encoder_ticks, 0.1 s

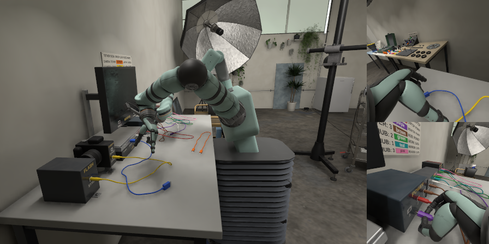R joints 131 34 -117 107 -137 112 -15, 558 -111 48, 62 -2 -79, -3 -100 0, 2, tips 15 26 91, 16 44 93, 6 38 52. L joints 151 81 -137 118 -133 137 -30, 441 410 141, 29 40 -87, 82 -58 1, 61, tips 13 11 103, 13 -89 104, 5 -37 62. Torso joints 132. Base. Camera 230 1060 423, 10 -96 -27, -100 -9 -2
3539,2430,722,3270,488,3319,1881,2,15,26,91,16,44,93,6,38,52,3760,2968,486,3388,534,3603,1712,61,13,11,103,13,-89,104,5,-37,62,132,0,0,2048

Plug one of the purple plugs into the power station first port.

3537,2421,722,3232,507,3321,1854,0,17,41,83,19,31,84,6,38,53,3760,2968,486,3388,534,3603,1712,61,13,10,103,13,-89,104,5,-37,62,132,0,0,2048
